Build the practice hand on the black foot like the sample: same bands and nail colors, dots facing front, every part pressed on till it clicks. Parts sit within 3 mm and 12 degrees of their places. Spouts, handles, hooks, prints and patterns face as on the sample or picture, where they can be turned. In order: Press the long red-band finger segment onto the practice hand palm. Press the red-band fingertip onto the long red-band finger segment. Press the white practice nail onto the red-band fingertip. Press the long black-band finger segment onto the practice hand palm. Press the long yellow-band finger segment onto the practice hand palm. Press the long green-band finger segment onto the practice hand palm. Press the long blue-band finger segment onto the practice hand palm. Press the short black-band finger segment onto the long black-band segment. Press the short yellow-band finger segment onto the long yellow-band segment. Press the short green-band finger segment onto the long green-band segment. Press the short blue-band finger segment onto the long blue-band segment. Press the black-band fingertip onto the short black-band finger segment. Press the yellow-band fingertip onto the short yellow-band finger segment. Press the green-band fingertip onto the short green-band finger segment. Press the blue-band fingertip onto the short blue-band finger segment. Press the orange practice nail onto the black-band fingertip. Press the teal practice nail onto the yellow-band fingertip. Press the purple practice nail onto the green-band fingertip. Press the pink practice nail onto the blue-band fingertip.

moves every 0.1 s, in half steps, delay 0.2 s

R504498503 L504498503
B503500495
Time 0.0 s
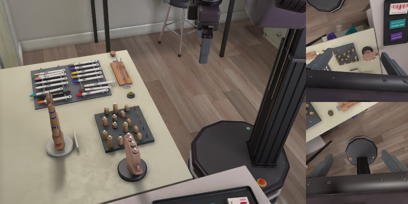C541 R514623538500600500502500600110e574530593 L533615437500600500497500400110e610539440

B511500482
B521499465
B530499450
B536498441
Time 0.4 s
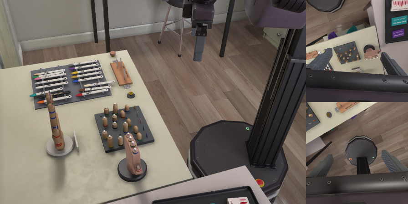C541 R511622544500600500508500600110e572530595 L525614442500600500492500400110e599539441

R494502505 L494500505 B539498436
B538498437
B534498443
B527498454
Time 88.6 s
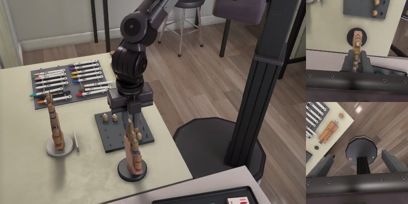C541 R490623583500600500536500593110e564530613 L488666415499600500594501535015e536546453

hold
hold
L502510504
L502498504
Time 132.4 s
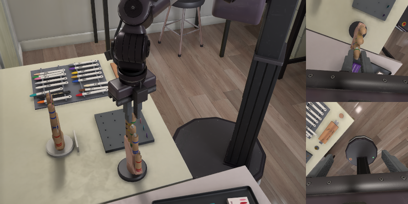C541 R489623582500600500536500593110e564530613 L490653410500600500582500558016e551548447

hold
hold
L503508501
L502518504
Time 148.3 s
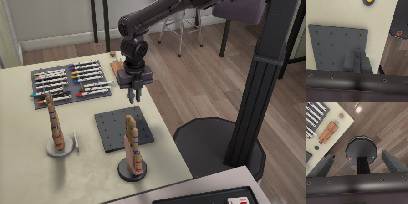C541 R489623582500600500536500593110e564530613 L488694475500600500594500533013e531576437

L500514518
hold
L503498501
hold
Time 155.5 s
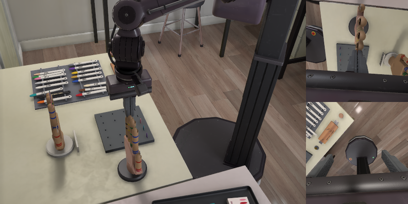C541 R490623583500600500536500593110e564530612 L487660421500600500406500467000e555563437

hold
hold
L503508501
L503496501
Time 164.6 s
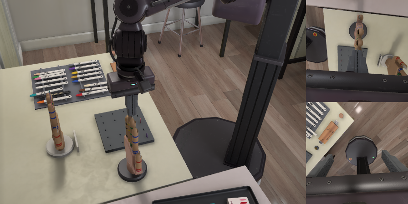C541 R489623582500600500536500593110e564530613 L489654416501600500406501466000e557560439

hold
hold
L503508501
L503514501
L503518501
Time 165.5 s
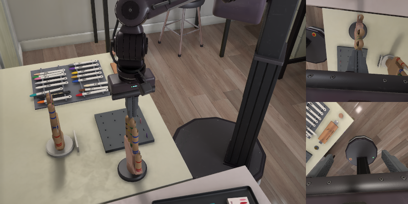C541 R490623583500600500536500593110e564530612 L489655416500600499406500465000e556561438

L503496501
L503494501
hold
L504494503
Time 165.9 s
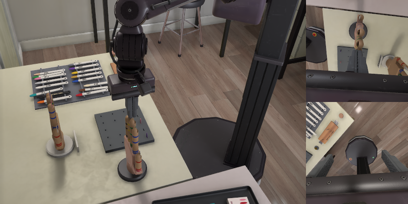C541 R489623582500600500536500593110e564530612 L489655415501600500406501466000e557560438

hold
L503494501498500501513
hold
hold
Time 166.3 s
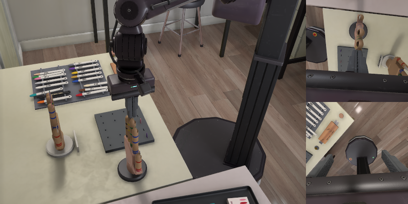C541 R489623582500600500536500593110e564530613 L489655416501600500406501466000e557560438

hold
hold
hold
hold
hold
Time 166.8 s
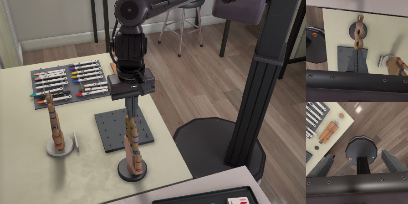C541 R489623582500600500536500593110e565530613 L489655415500600499406500466010e557560439

hold
hold
hold
hold
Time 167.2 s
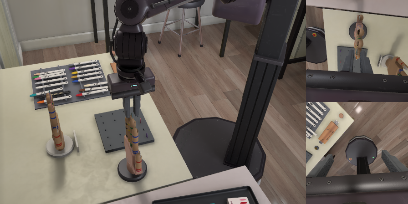C541 R489623582500600500536500593110e564530613 L489655415500600499406500466013e557560438

L504500503
hold
hold
hold
L504486503
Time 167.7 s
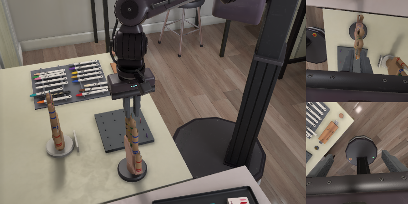C541 R489623582500600500536500593110e564530613 L489655416500600499406500466013e557560438

L505474504e502500499
L508472512
L510476520
L513486529
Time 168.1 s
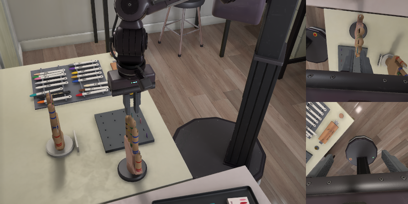C541 R489623582500600500536500593110e564530613 L490651417500600499406500466013e559559439

L515500537
L517522543
L519542546
L518560549
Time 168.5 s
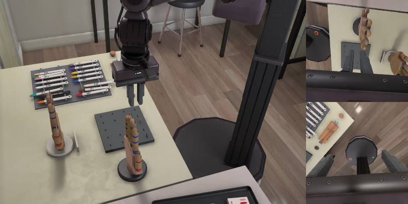C541 R489623582500600500536500593110e564530613 L492650423500600499406500466013e562559439

L518574549
L520582548
L520586548
L518588545
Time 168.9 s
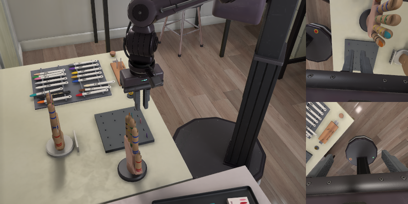C541 R489623582500600500536500593110e564530613 L496668435501600499406500466013e563564437

L516590541
L512582532
L511576526
L509562513
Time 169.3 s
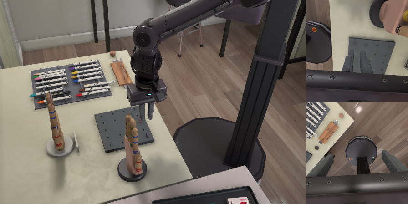C541 R489623582500600500536500593110e564530613 L499688444501600500406500466013e556570434

L505546504501502502500
L503524501
L503506501500500500500
hold
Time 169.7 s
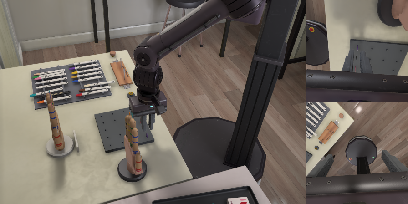C541 R489623582500600500536500593110e564530613 L500699445500600500406500466013e551574433

hold
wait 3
L500496500
hold
L503498501
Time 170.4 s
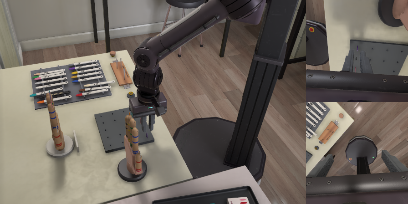C541 R489623582500600500536500593110e564530613 L500699445500600500406500466013e550575433

hold
hold
L503506501
L503514501
L503520501
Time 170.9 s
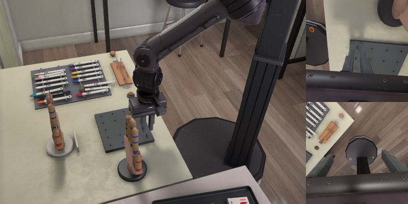C541 R489623582500600500536500593110e564530613 L500699445500600500406500466013e550575433

L503522501
L503518501
L501512502
hold
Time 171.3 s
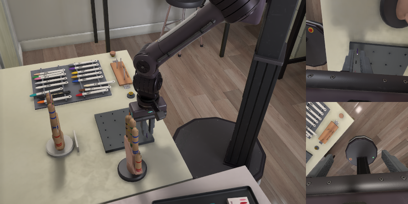C541 R489623582500600500536500593110e564530613 L500703445501600500406501466013e548577433

L503500501
L503498501500500500487
hold
hold
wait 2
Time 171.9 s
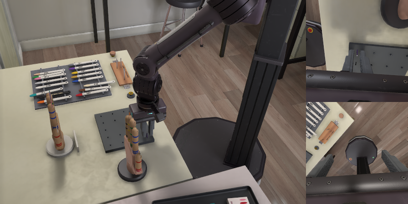C541 R489623582500600500536500593110e564530613 L500705445501600500406500466013e547578432

hold
hold
hold
L503478501
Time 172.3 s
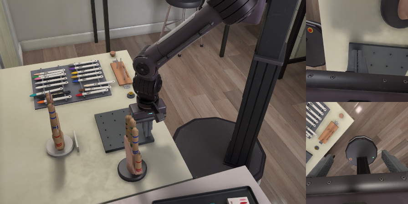C541 R489623582500600500536500593110e564530613 L500705445501600500406500466000e547578432

L503456501e525486501
L503438501
L503424501
L503414501
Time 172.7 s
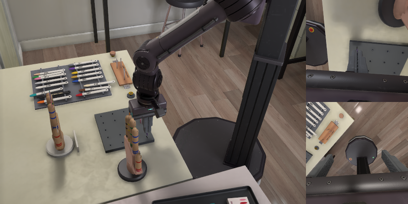C541 R489623582500600500536500593110e564530613 L500697445500600500406500466000e552574433

L502408499
L498404487
L494402471
L492402457
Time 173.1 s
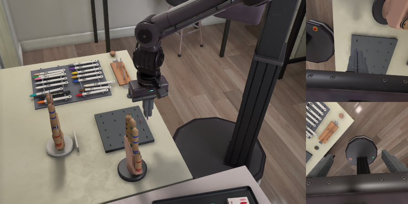C541 R489623582500600500536500593110e564530613 L500676444500600500406500466000e562566436

L489406447e517480511
L488412441
L486420438
L485434436
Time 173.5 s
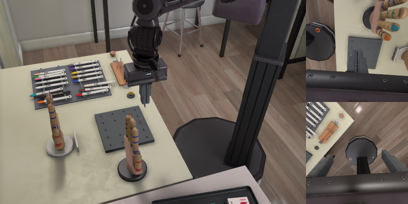C541 R489623582500600500536500593110e564530613 L497656432500600500406500466000e567560439

L486450438
L488472441
L490490445
L492504453498502501500
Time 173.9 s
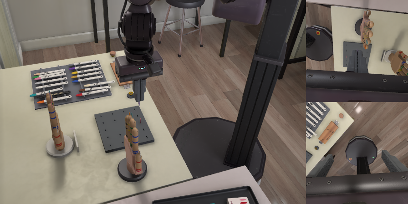C541 R489623582500600500536500593110e564530613 L493645418501600500406501466000e562557441

L495512464
L500510482
L503502496
hold
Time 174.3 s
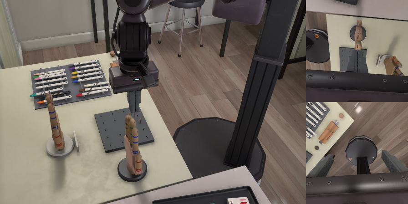C541 R489623582500600500536500593110e564530613 L491647410500600500406500467000e558558440

hold
hold
hold
L503504501
L505508502
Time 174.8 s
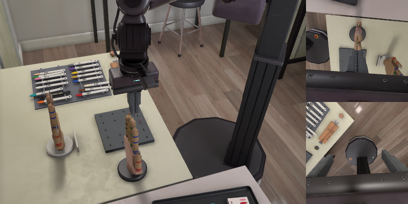C541 R489623582500600500536500593110e564530613 L491646410500600499406500467000e558558440

L504512503
L501512502
L501510502
L500508500
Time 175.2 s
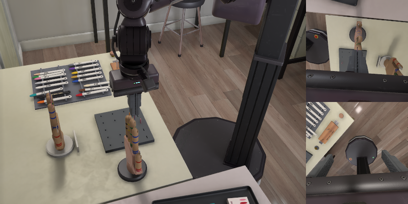C541 R489623582500600500536500593110e564530613 L491649410500600499406500467000e558559439

L502508499
L503508501
L503508501
L501506502
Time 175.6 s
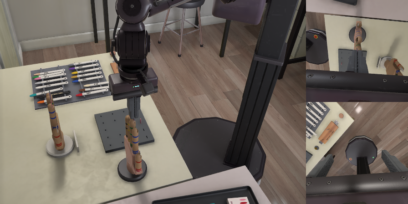C541 R489623582500600500536500593110e564530613 L491651410500600500406500467000e558560439

hold
hold
L503508501
L504514503
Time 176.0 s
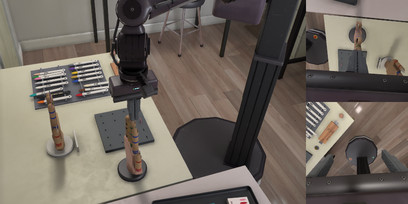C541 R489623582500600500536500593110e564530613 L491652410500600499406500467000e557560439

L504518503
L503522501
L503522501502500499500
hold
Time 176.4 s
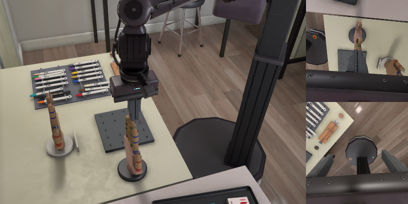C541 R490623583500600500536500593110e564530612 L491653410499600499406499467000e557560438

hold
L503508501
L503496501
L503494501
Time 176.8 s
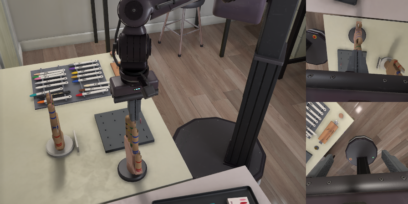C541 R489623582500600500536500593110e564530612 L491653410500600499406500467000e557560438

hold
L504494503
hold
L503494501500500500513
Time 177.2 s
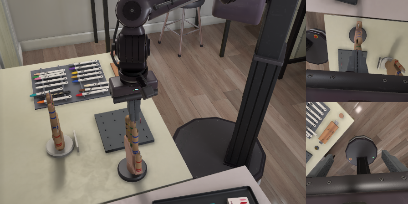C541 R489623582500600500536500593110e564530613 L491653410501600500406500467000e558560439

hold
hold
hold
L504494503
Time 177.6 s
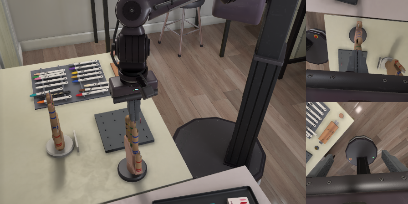C541 R489623582500600500536500593110e564530613 L491653410501600500406501467002e557560439

hold
hold
hold
hold
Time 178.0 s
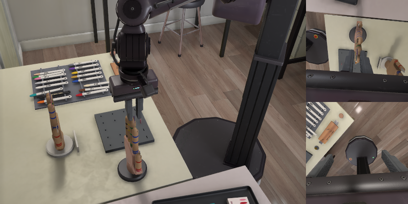C541 R489623582500600500536500593110e564530613 L491652410501600500406501467013e557560439

hold
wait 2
L504488503
L505476504
L505474513
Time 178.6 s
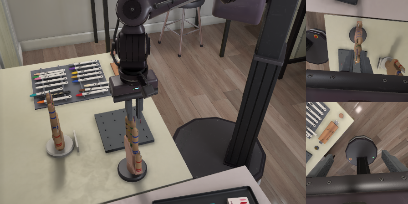C541 R489623582500600500536500593110e564530613 L491652410501600500406501467013e557560439

L504478525
L504486538
L506496546
L507510553
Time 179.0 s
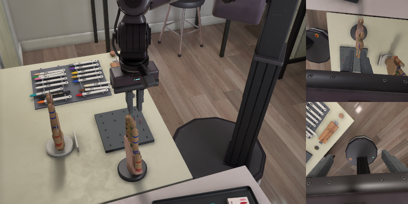C541 R489623582500600500536500593110e564530613 L492647415501600500406501467013e560558440

L505524558
L505542563
L506556564
L504568565
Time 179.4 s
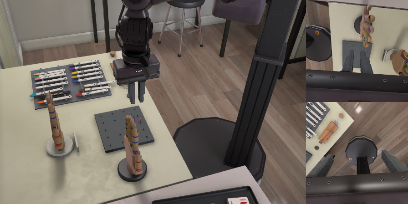C541 R489623582500600500536500593110e564530613 L492653428501600500406501467013e563560439

L505576567
L505582567
L505584567
L506586564
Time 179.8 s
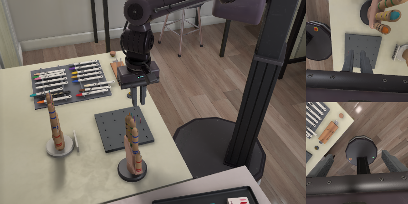C541 R489623582500600500536500593110e564530613 L493670442501600500406501467013e559566436

L506582560
L505576554
L504568547499498503500
L505558540
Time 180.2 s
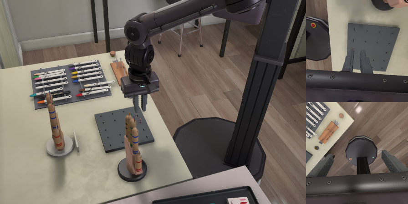C541 R489623582500600500536500593110e564530613 L494689456501600500406501467013e549574433

L505542531500500500500
L504522516
hold
hold
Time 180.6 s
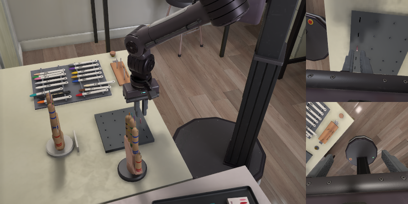C541 R489623582500600500536500593110e564530613 L494699462500600500406500466013e542580433

hold
hold
hold
L500498500
hold
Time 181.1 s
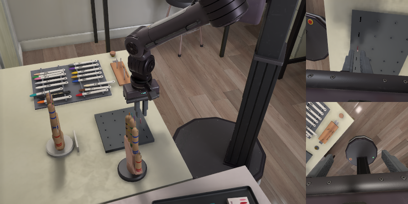C541 R489623582500600500536500593110e564530613 L494699462500600500406500466013e542580433

hold
hold
L501504502
L501512502
L503520501
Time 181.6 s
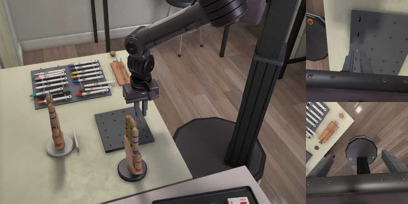C541 R489623582500600500536500593110e564530613 L494699462500600500406500466013e542581433

L503522501
L502518499
L501512502
L503506501
